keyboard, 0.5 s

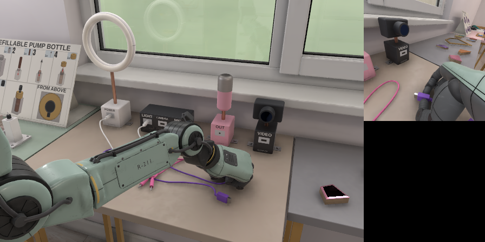R 122 515 692, 0 88 47, 100 0 0, 2, tips 23 40 128, 25 68 131, 8 54 77, -13 51 68. Base. Camera 514, 0 44 90, 100 1 0

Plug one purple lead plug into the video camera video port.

> z19 thumb 0 -14 2 index -2 15 0 middle 0 -1 9 ring 0 -2 8
